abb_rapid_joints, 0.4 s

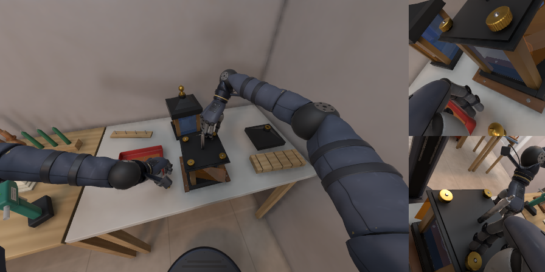R joints 90 11 -90 49 126 -98 -102, 563 -38 179, 0 1 -100, -79 61 1, 31, tips 15 24 124, 23 70 126, 6 70 125, -9 40 66, -22 39 59. L joints 97 55 -124 138 31 -62 88, 410 161 78, 0 0 -100, -97 26 0, 40, tips 15 -20 124, 24 -74 126, 6 -74 125, -10 -40 66, -22 -39 59. Torso joints 697. Base. Head 0 45. Camera 132 0 591, 71 0 -70, 0 -100 0
T_ROB_R: MoveAbsJ [89.7,11.1,-90.1,49.3,126.4,-97.7,-101.7], vmax, fine, tool0;
T_ROB_R: g_MoveTo 31.0;
T_ROB_R: Set_thumb [15.0,24.0,124.0];
T_ROB_R: Set_index [23.4,70.0,125.6];
T_ROB_R: Set_middle [6.4,70.1,125.2];
T_ROB_R: Set_ring [-9.5,40.3,65.6];
T_ROB_R: Set_little [-21.6,38.7,59.2];
T_ROB_L: MoveAbsJ [97.1,55.2,-123.6,138.4,31.1,-61.6,87.8], vmax, fine, tool0;
T_ROB_L: g_MoveTo 39.5;
T_ROB_L: Set_thumb [14.9,-19.6,124.4];
T_ROB_L: Set_index [23.7,-74.1,125.7];
T_ROB_L: Set_middle [6.4,-74.1,125.0];
T_ROB_L: Set_ring [-10.0,-40.0,66.3];
T_ROB_L: Set_little [-21.7,-39.3,59.4];
Set_torso [696.5];
Set_base [0.0,0.0,0.0];
Set_head [0.1,44.8];

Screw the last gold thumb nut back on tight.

T_ROB_R: MoveAbsJ [93.4,-3.9,-103.7,30.6,126.8,-115.1,-139.1], vmax, fine, tool0;
T_ROB_R: g_MoveTo 20.8;
T_ROB_R: Set_thumb [15.0,28.0,124.0];
T_ROB_R: Set_index [23.5,63.6,125.6];
T_ROB_R: Set_middle [6.3,64.8,125.2];
T_ROB_R: Set_ring [-9.5,40.6,65.3];
T_ROB_R: Set_little [-21.3,38.9,58.8];
T_ROB_L: MoveAbsJ [97.3,55.1,-123.6,138.5,31.3,-61.7,87.8], vmax, fine, tool0;
T_ROB_L: Set_thumb [14.6,-19.4,124.4];
T_ROB_L: Set_ring [-10.0,-40.0,66.4];
T_ROB_L: Set_little [-21.5,-39.4,59.4];
Set_torso [695.7];
Set_head [0.1,44.9];
